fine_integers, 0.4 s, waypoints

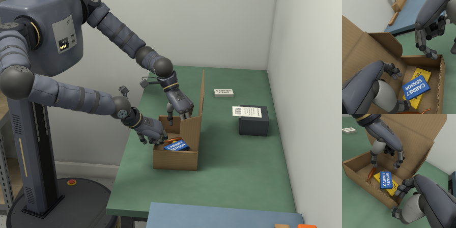R 547 -157 912, -16 26 -95, 85 52 0, 26, tips 16 28 123, 23 69 125, 6 69 125, -10 40 65, -21 39 59. L 595 -30 910, 1 0 -100, -89 45 -1, 59, tips 16 -9 125, 24 -84 126, 6 -84 126, -10 -41 60, -21 -40 54. Base. Camera 1111 -1336 1785, -33 80 -50, 92 39 2
54683,-15721,91198,-14028,-24916,-2195,2647,1552,2758,12326,2297,6887,12498,617,6923,12476,-998,4019,6525,-2143,3889,5905,59527,-2983,90983,-16432,26702,-89,5914,1574,-948,12450,2380,-8352,12557,649,-8372,12565,-978,-4090,6009,-2149,-3974,5438,0,0,0

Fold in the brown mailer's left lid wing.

54336,-12009,90111,-13783,-23869,-3005,3337,1530,2245,12448,2352,7078,12517,616,7162,12572,-1000,4024,6594,-2108,3922,5976,56575,5187,93173,-20137,23851,-266,5942,1529,-958,12449,2376,-8397,12556,645,-8439,12566,-978,-3990,6509,-2090,-3933,5959,-22,0,1
